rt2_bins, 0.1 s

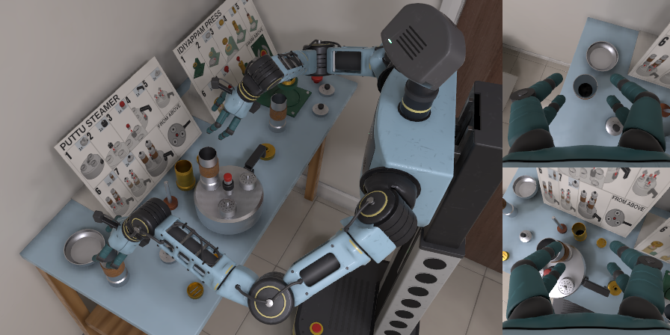R 520 -65 1021, 55 9 -83, 15 -99 0, 66, tips 18 -41 131, 19 41 131, -19 41 131, -19 -41 131. L 679 323 934, 61 2 -79, 4 -100 0, 65, tips 19 41 131, 19 -41 131, -19 -41 131, -19 41 131. Base. Camera 187 820 2022, 16 -59 -79, -96 -26 0

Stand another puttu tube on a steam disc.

0 127 113 118 128 128 132 104 128 128 128 128 128 128 128 128 128 128 128 128 128 128 128 128 128 128 106 128 128 128 128 128 128 128 128 128 128 128 128 128 128 128
